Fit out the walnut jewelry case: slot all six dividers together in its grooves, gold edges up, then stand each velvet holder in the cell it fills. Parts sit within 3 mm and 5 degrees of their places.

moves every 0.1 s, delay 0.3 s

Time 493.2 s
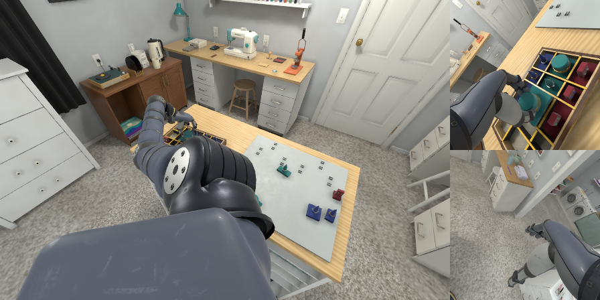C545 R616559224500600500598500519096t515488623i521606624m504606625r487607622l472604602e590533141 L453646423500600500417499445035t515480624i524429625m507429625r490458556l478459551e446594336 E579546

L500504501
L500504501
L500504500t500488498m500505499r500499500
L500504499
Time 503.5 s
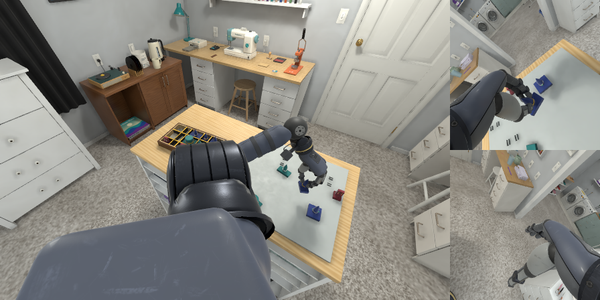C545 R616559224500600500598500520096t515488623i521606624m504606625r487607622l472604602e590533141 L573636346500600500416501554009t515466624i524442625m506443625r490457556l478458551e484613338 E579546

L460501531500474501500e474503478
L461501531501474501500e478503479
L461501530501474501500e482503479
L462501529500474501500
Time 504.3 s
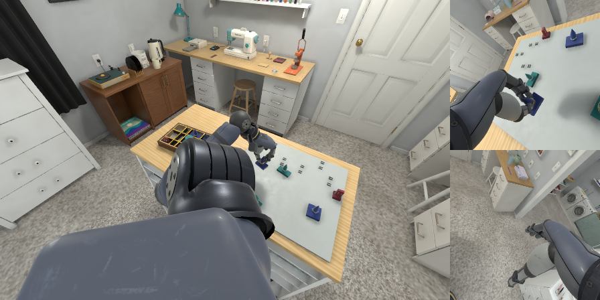C545 R616559224500600500598500520096t515488623i521606624m504606625r487607622l472604602e590533141 L537636373500600500403500477009t515466624i524442625m506443625r490457556l478458551e459616321 E579546

L462500529500474500500
L463500530500474500500
L463501530500474501500
L462500530500474501500
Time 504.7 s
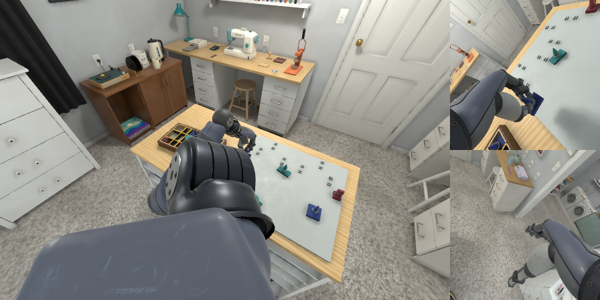C545 R616559224500600500598500520096t515488623i521606624m504606625r487607622l472604602e590533141 L520636386500600499419500441009t515466624i524442625m506443625r490457556l478458551e456617315 E579546

L461500530501474501500
L461500530501474501500
L461500531500474501500
L461500532500474500500
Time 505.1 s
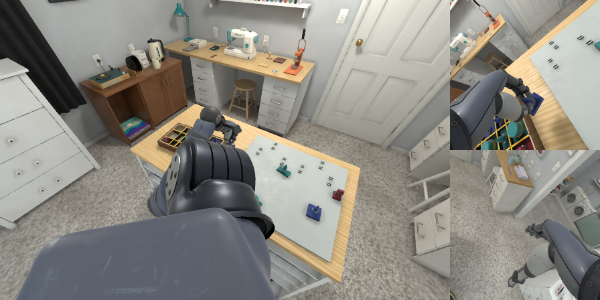C545 R616559224500600500598500519096t515488623i521606624m504606625r487607622l472604602e590533141 L503637399501600499448500415009t515466624i524442625m506443625r490457556l478458551e456617314 E579546

L460500533500474500500
L458500533500474501500
L457500534500474501500
L456500535501475501500
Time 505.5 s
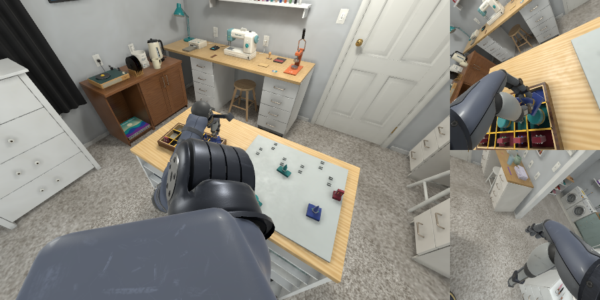C545 R616559224500600500598500519096t515488623i521606624m504606625r487607622l472604602e590533141 L486637413501600499485500401009t515466624i524442625m506443625r490457556l478458551e459617318 E579546

L455500536501475501500m500506497r499499500
L455502537500475501500
L459510534500478501500
L465519528501482501500
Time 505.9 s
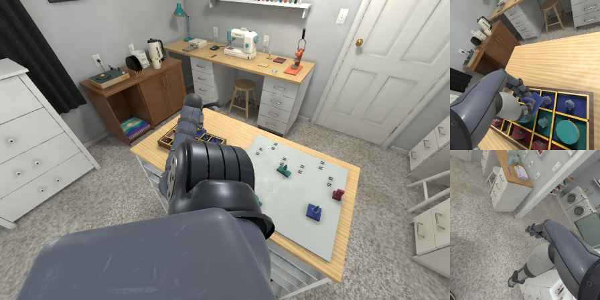C545 R616559224500600500598500520096t515488623i521606624m504606625r487607622l472604602e590533141 L467637427501600500524499403009t515466624i524442625m506443625r490457556l478458551e462613328 E579546

L478522518501489501500
L490519509500495501500
L497511503
hold
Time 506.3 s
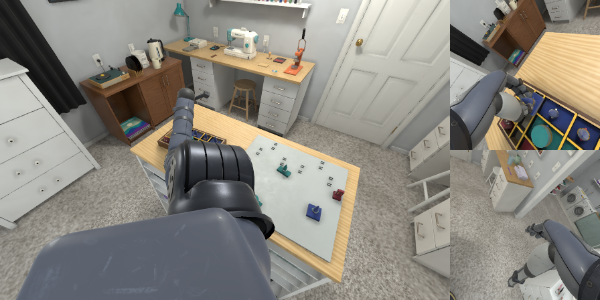C545 R616559224500600500598500520096t515488623i521606624m504606625r487607622l472604602e590533141 L448641441501600500555499416009t515466624i524442625m506443625r490457556l478458551e465604341 E579546

hold
hold
L501503499501502500500
L502505499501504500500
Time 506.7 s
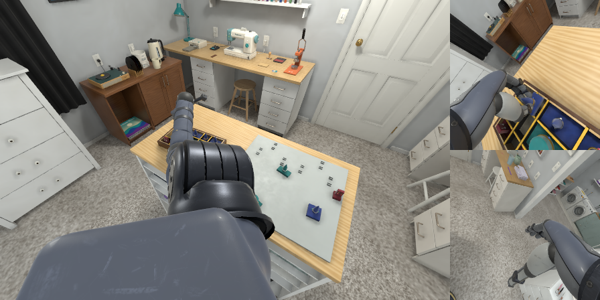C545 R616559224500600500598500519096t515488623i521606624m504606625r487607622l472604602e590533141 L445647444500600499558499419009t515466624i524442625m506443625r490457556l478458551e466602344 E579546

L501505499
L501503500
L501504500500501500500
L500505500
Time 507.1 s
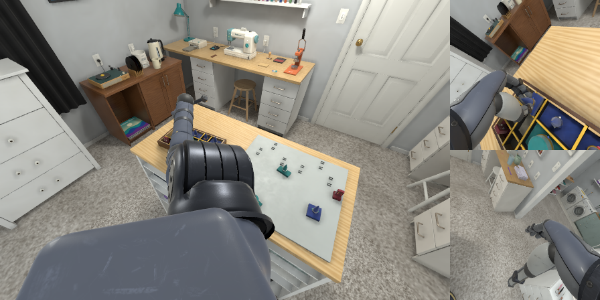C545 R616559224500600500598500519096t515488623i521606624m504606625r487607622l472604602e590533141 L446648444500600500556500417009t515466624i524442625m506443625r490457556l478458551e466603342 E579546

hold
hold
hold
L500501499
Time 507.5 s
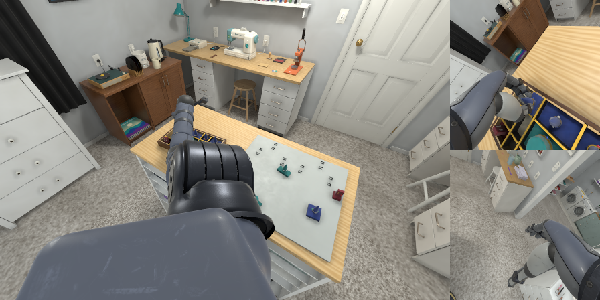C545 R616559224500600500598500520096t515488623i521606624m504606625r487607622l472604602e590533141 L446650444500600500555500416009t515466624i524442625m506443625r490457556l478458551e466603342 E579546

L500503499
L500505500
L500506500
L500505500
L500506500
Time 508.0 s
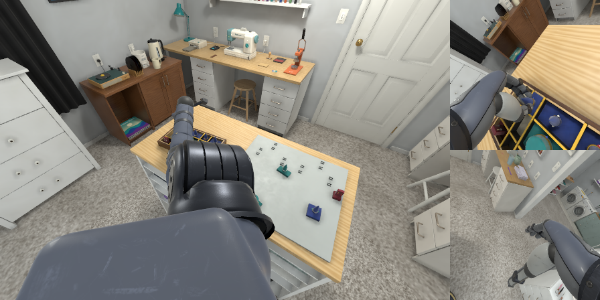C545 R616559224500600500598500520096t515488623i521606624m504606625r487607622l472604602e590533141 L446651443500600500555500416009t515466624i524442625m506443625r490457556l478458551e466603342 E579546

L500506500
L500505500
L500504500
L500503499
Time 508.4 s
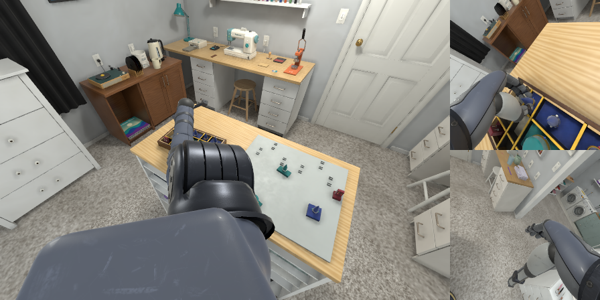C545 R616559224500600500598500520096t515488623i521606624m504606625r487607622l472604602e590533141 L446653443500600500555500416009t515466624i524442625m506443625r490457556l478458551e467603342 E579546

hold
hold
hold
Lt499495499i499502500m500503499
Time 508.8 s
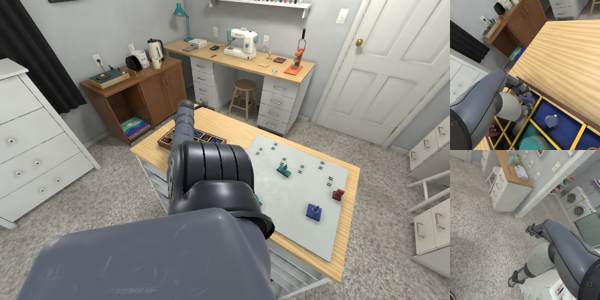C545 R616559224500600500598500519096t515488623i521606624m504606625r487607622l472604602e590533141 L446655444500600501555500416009t515466624i524442625m506443625r490457556l478458551e467604342 E579546

Lt500499500i500500501m500500501
L499500500t500502500i500499500m500498500
L499498500t500503500i500498499m500497500
L500491500t500504500i500496499m500496499
L503481499501501500500
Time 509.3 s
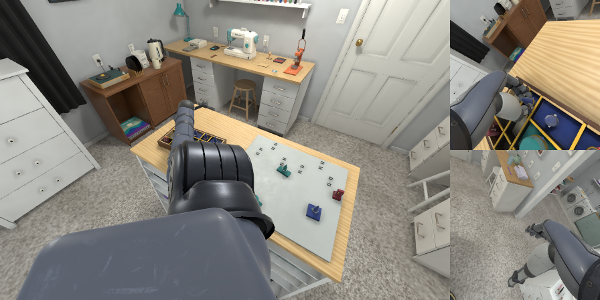C545 R616559224500600500598500519096t515488623i521606624m504606625r487607622l472604602e590533141 L446655444500600501555501416009t515466624i524441626m506442625r490457556l478458551e467604342 E579546

L512471494501504500500i500497500m500496500r500501502l500501501
L522468487500508500500i500498500r500502505l501502505
L536476480500514500500r500501504l500501503
L547488474500519500500r500502506l501502505
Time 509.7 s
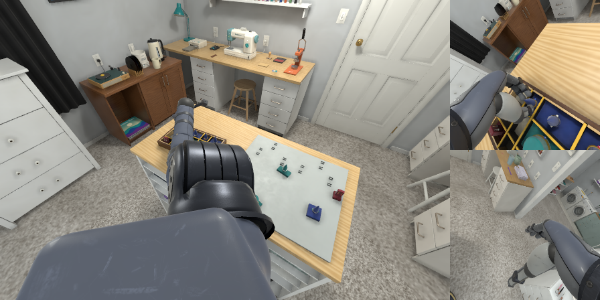C545 R616559224500600500598500520096t515488623i521606624m504606625r487607622l472604602e590533141 L446651443500600501554501416017t515470624i524438625m506438625r490457556l478458551e466604341 E579546

L552496471499522500500r500501505l500501504
L554499471499523500500
L554500470499524499500
L554500470499526499500r500500502l501500501e495509482
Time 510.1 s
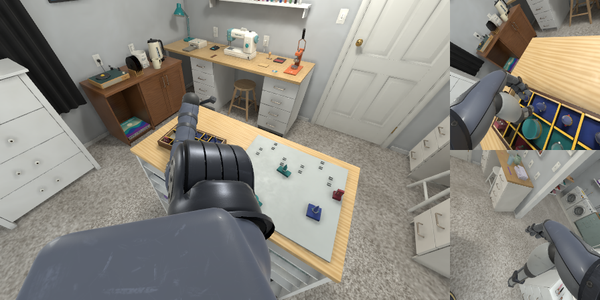C545 R616559224500600500598500519096t515488623i521606624m504606625r487607622l472604602e590533141 L461641435500600502537502407020t515471624i524436625m506436625r490459561l478460555e465611334 E579546

L553500471500527499500l501500501
L553500471500527499500
L553500471499527499500
L552500472499527500500
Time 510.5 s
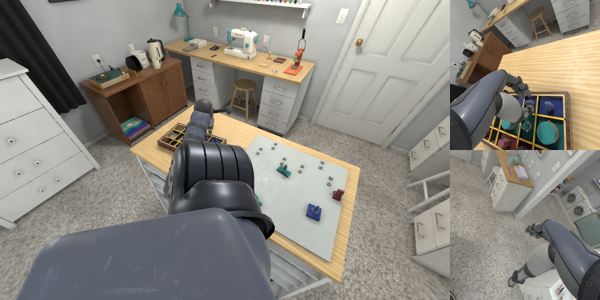C545 R616559224500600500598500519096t515488623i521606624m504606625r487607622l472604602e590533141 L484640423500600501502501400020t515471624i524436625m506436625r490459565l478461558e465617324 E579546

L552501472500527500500
L552501471500526499500
L553500471499526499500
L554499471499527500500
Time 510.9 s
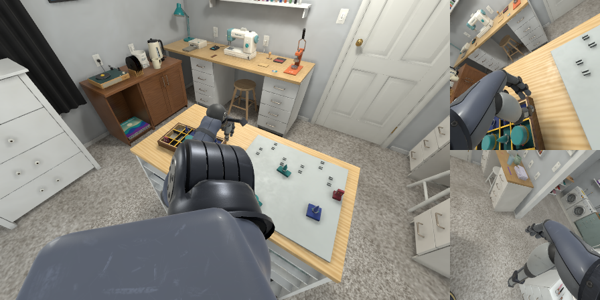C545 R616558224500600500598500519096t515488623i521606624m504606625r487607622l472604602e590533141 L507640410500600500463500407020t515471624i524436625m506436625r490459566l479461559e464618321 E579546

L554499471500526500500
L553500471500525499500
L553500471500524499500
L553500471500523499500
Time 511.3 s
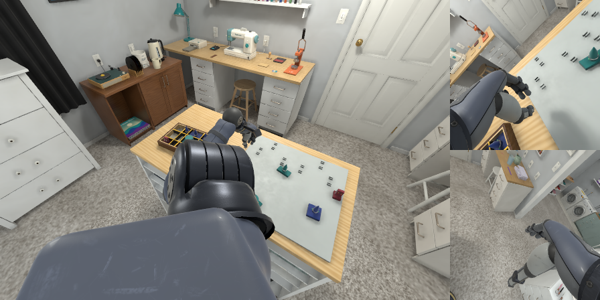C545 R616558224500600500598500519096t515488623i521606624m504606625r487607622l472604602e590533141 L530640398500600500430500429020t515471624i524436625m506436625r490459566l479461559e466618323 E579546

L550503473500521500500
L544507476499517500500
L532511483499512499500
L519512490500507499500
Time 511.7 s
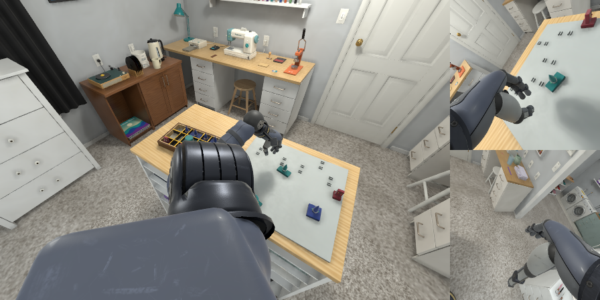C545 R616559224500600500598500519096t515488623i521606624m504606625r487607622l472604602e590533141 L553641385500600500409500459020t515471624i524436625m506436625r490459566l479461559e472617329 E579546

L508508495
hold
hold
hold
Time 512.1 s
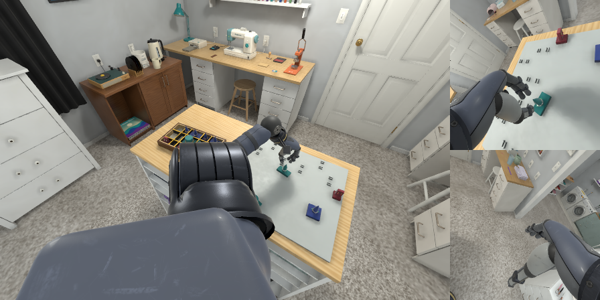C545 R616559224500600500598500519096t515488623i521606624m504606625r487607622l472604602e590533141 L567645377500600500403500477020t515471624i524436625m506436625r490459566l479461559e479617332 E579546

L500506500
L500512499500501500500
L499516499
L499517500500500500500
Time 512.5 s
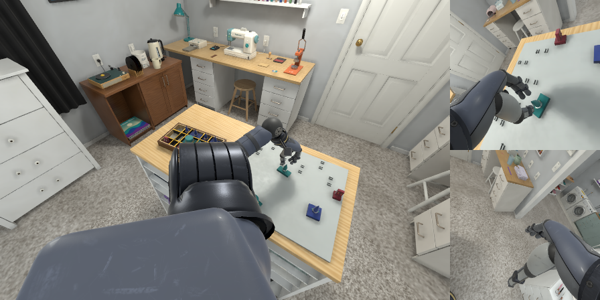C545 R616559224500600500598500520096t515488623i521606624m504606625r487607622l472604602e590533141 L568645377500600500403500477020t515471624i524436625m506436625r490459566l479461559e480617332 E579546

L500515500
L500511500
L500506500
L500502500
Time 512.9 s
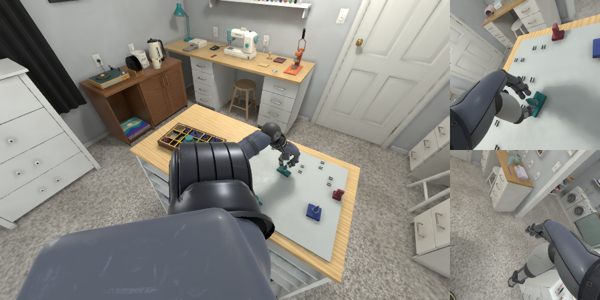C545 R616559224500600500598500520096t515488623i521606624m504606625r487607622l472604602e590533141 L568652377500600500402500478020t515471624i524436625m506436625r490459566l479461559e480618330 E579546

hold
hold
Lt500496500i500504500m500504500
hold
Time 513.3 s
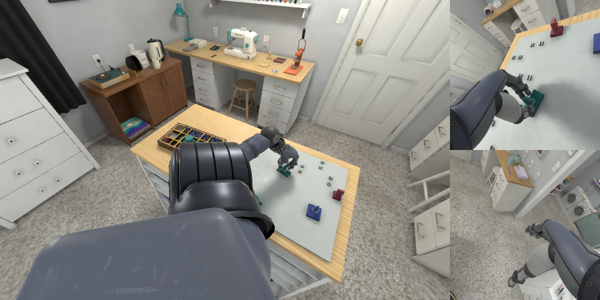C545 R616559224500600500598500519096t515488623i521606624m504606625r487607622l472604602e590533141 L568655377500600500402500478020t515471624i524436625m506436625r490459566l479461559e480618329 E579546

Lt500496500m500504500
Lt500496500i500504500m500504500
Lt500496500i500504500m500504500
Lt500501500i500499500m500505500
Lt500498499i499501499m500500499
Lt500493498i499503499m500502499r500500498l500500499
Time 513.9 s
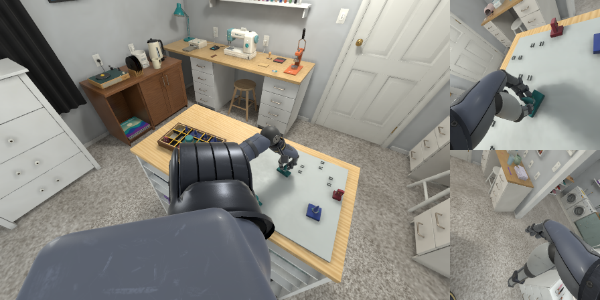C545 R616559224500600500598500519096t515488623i521606624m504606625r487607622l472604602e590533141 L568655377500600500402500478012t515467624i524439625m506440625r490459566l479461559e480618329 E579546

Lt501490497i499504499r500500497l500500497
Lm500503499
Li499504499r500500497
Lm500504498r500500497l501499498
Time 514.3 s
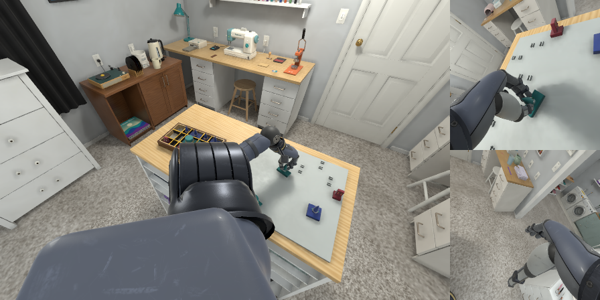C545 R616559224500600500598500520096t515488623i521606624m504606625r487607622l472604602e590533141 L568655377500600500402500478011t515467624i524440625m506442625r490459566l479461559e480618329 E579546

Li499505499l501499498
Lr500500497l501499498
Ll500500498
L499495500r500499497l500500498
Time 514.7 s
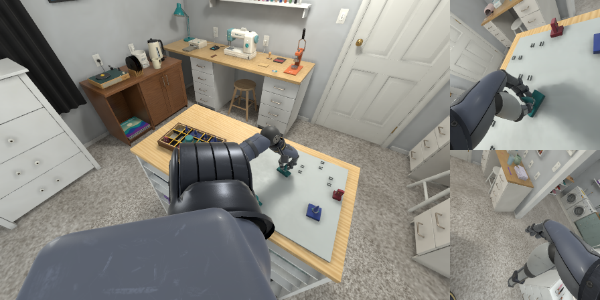C545 R616559224500600500598500520096t515488623i521606624m504606625r487607622l472604602e590533141 L568655377500600500402500478009t515465624i524440625m506442625r490460562l479460556e480618329 E579546

L497487501500499500500l500500498
L489478506500496500500t501491497i499505498r500499497l500499498
L475472511500492500500r500499498e487497499
L462473516500487500500
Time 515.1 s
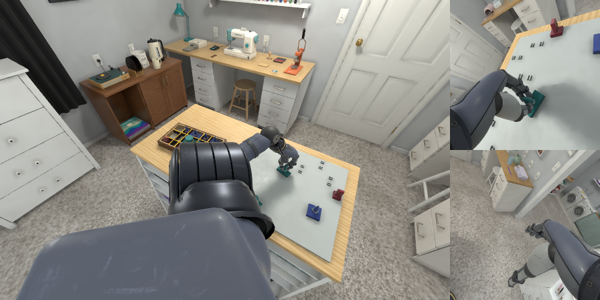C545 R616559224500600500598500520096t515488623i521606624m504606625r487607622l472604602e590533141 L568654377500600500402500478009t515465624i524440626m506442625r490459559l479460553e479618330 E579546

L453478519500482500500t501490497i499506498m499504498r500499499l500499499
L448482522500479500500
L446487523500478501500
L445492523500477501500r499499500
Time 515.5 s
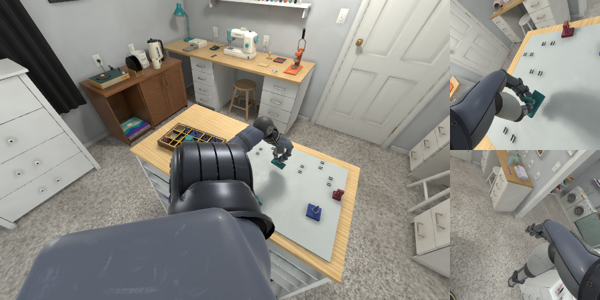C545 R616559224500600500598500520096t515488623i521606624m504606625r487607622l472604602e590533141 L558644381500600500406500466009t515465624i523440625m506442625r490458557l478459551e474617329 E579546

L445495523500476500500
L445497523500475500500
L445499523500474501500
L445500523500474501500
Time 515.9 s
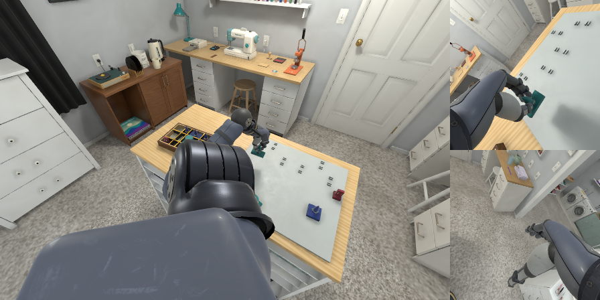C545 R616559224500600500598500520096t515488623i521606624m504606625r487607622l472604602e590533141 L535637391500600500422500438009t515465624i524440625m506442625r490457556l478458551e464617323 E579546

L446501524500474501500
L446501523500474501500
L446500523500474500500
L446500523500474500500
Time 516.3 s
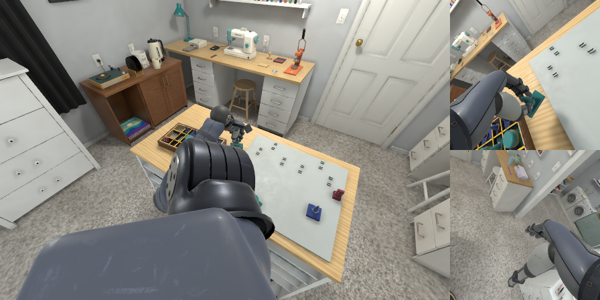C545 R616559224500600500598500520096t515488623i521606624m504606625r487607622l472604602e590533141 L510636401500600500451500413009t515465624i524440625m506442624r489457556l478458551e459617317 E579546

L446500524500474501500
L446501524500475501500
L445501524500475501500
L445502524500476501500
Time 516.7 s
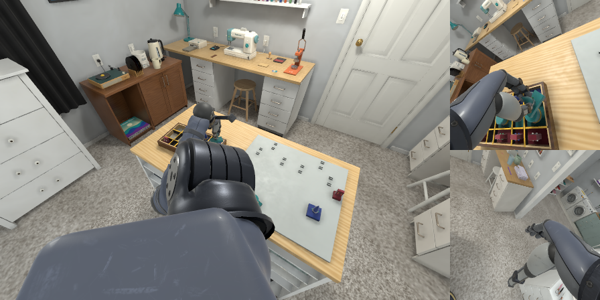C545 R616559224500600500598500520096t515488623i521606624m504606625r487607622l472604602e590533141 L486637410501600500489500401009t515465624i524440625m506442624r489457556l478458551e458617316 E579546

L446505524500478501500
L449510523501480501500
L453515521501482501500
L464518516500487501500
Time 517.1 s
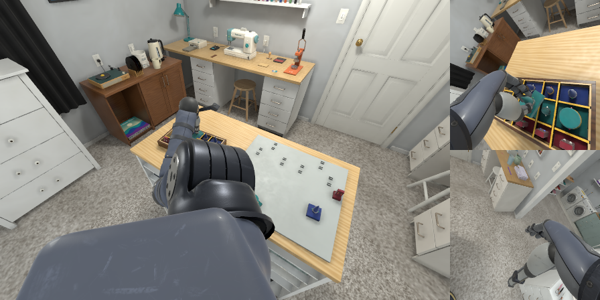C545 R616559224500600500598500520096t515488623i521606624m504606625r487607622l472604602e590533141 L462637420500600499526499403009t515465624i524440625m506442624r489457556l478458551e458614322 E579546

L478519510500492501500
L490515505
hold
L500501500501500500500t500491498i499507498
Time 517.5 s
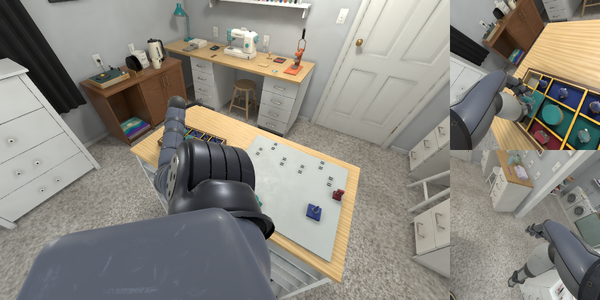C545 R616559224500600500598500520096t515488623i521606624m504606625r487607622l472604602e590533141 L442643429501600499550499413009t515465624i524440625m506442624r489457556l478458551e458610329 E579546

hold
hold
L500502499503498499500
L500504497506496498500
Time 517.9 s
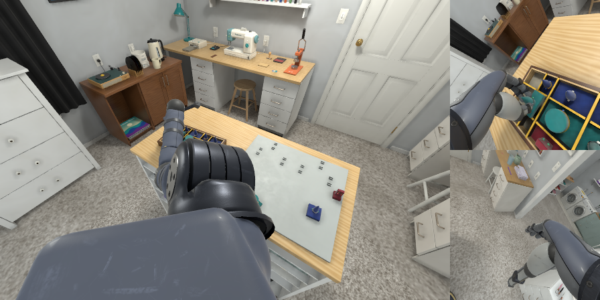C545 R616559224500600500598500519096t515488623i521606624m504606625r487607622l472604602e590533141 L439647430500600500553500415009t515465624i524440625m506442624r489457556l478458551e459610330 E579546

L500505497505497498500
L500504498
L500504500
L500505500
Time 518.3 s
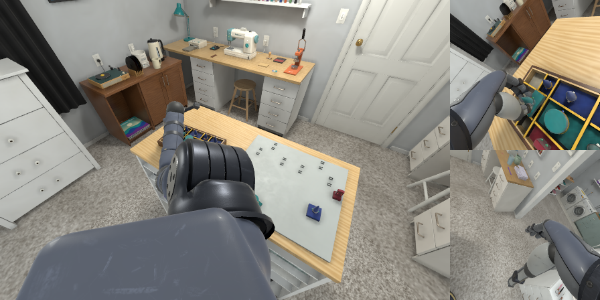C545 R616559224500600500598500520096t515488623i521606624m504606625r487607622l472604602e590533141 L439648430502600504555503417008t514465624i524441625m506442624r489457556l478458551e460612327 E579546

Lt502490497m501503499
hold
L499503499
hold
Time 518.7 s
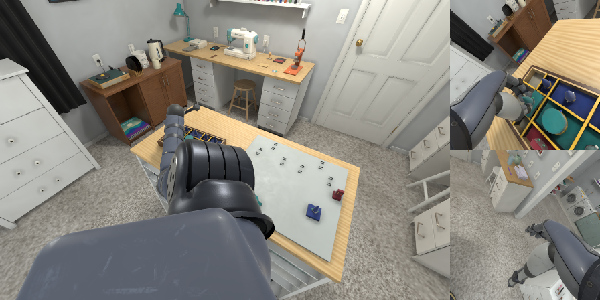C545 R616559224500600500598500520096t515488623i521606624m504606625r487607622l472604602e590533142 L439649430502600507556504417008t514465624i524441625m505442624r489457556l478458551e460613327 E579546

hold
L499501499
L499500499
L500500499500497500500
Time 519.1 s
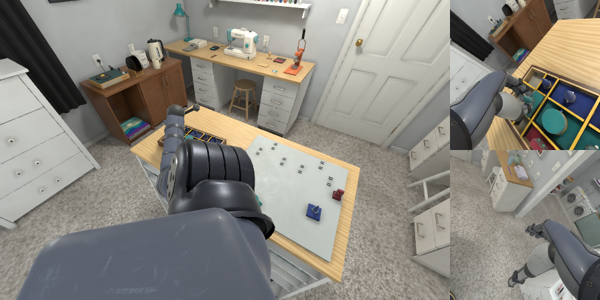C545 R616559224500600500598500520096t515488623i521606624m504606625r487607622l472604602e590533142 L439649430502600507556504417009t515465624i524441625m506442624r489457556l478458551e460613327 E579546

L501501499500495499500
L501502500499497498500
L499503500499499496500
L498502501500500496500
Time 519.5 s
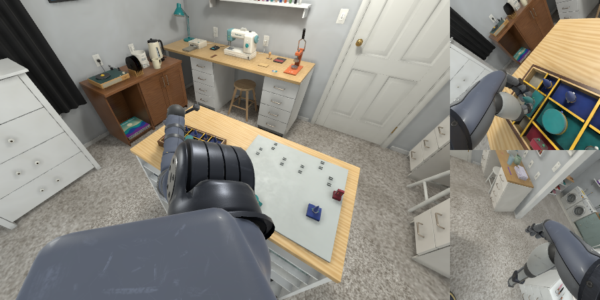C545 R616559224500600500598500519096t515488623i521606624m504606625r487607622l472604602e590533141 L439649429502600507559504419009t515465624i524441625m507442625r489457556l478458551e461613327 E579546

L498503500500500497500
Li498508497
L500500500500500499500
hold
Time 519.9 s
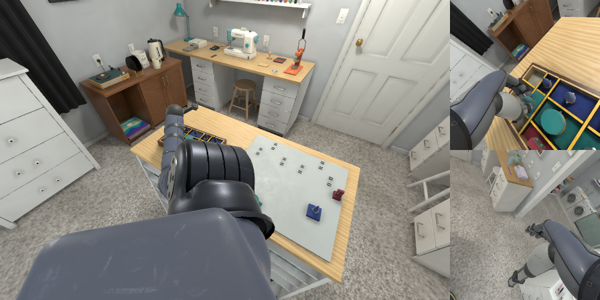C545 R616559224500600500598500519096t515488623i521606624m504606625r487607622l472604602e590533141 L439650429507600506560500420009t515465624i524441625m507442625r489457556l478458551e461613327 E579546

hold
hold
L500502500500499500500
L499504500499498499500
L500506500
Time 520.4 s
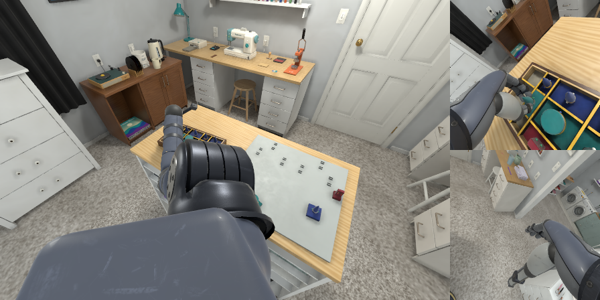C545 R616559224500600500598500519096t515488623i521606624m504606625r487607622l472604602e590533141 L439651429508599506560500420009t515465624i524441625m507442625r489457556l478458551e461613328 E579546

L500505501
L500506500
L500505500
L500505500t503490497m499502499
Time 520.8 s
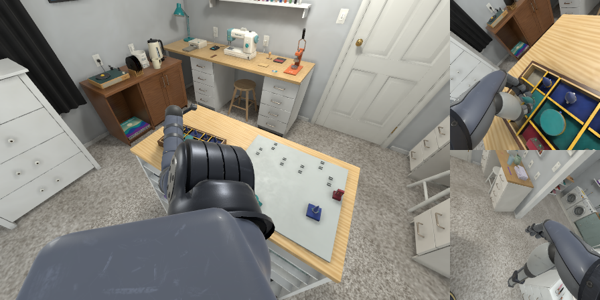C545 R616559224500600500598500520096t515488623i521606624m504606625r487607622l472604602e590533141 L439652430509599505562498421009t515465624i524441625m507442625r489457556l478458551e461612328 E579546

L500504500
L500503500
hold
hold
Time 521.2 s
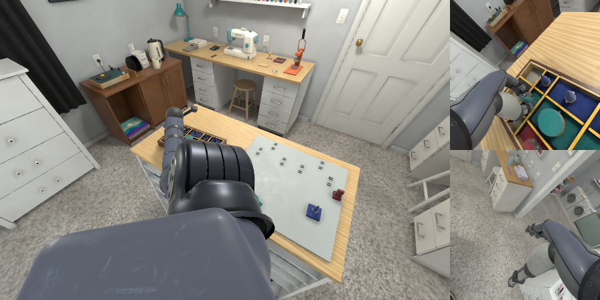C545 R616559224500600500598500520096t515488623i521606624m504606625r487607622l472604602e590533141 L439655430509599505562498421009t515465624i524441625m506442625r489457556l478458551e462613328 E579546

Li499507497m500501500
Lt501495499i499503499
L499501499t500501500i500499500m500499500
Lt500502500i500498500m500498500
L499499500t500503500i500498500m500497500
L500491500t500505500i500497500m500495500
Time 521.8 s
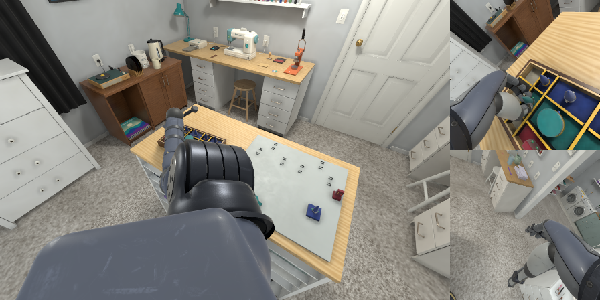C545 R616559224500600500598500520096t515488623i521606624m504606625r487607622l472604602e590533142 L439655430509599505561499421009t515465624i524440625m506443624r489457556l478458551e462613328 E579546

L502481500i500497500
L507474498501502500500t500503500i500498500r500501502l500501501
L513473494500504500500m500498501r500502503l500501503
L526482487500508500500r501503505l501502506
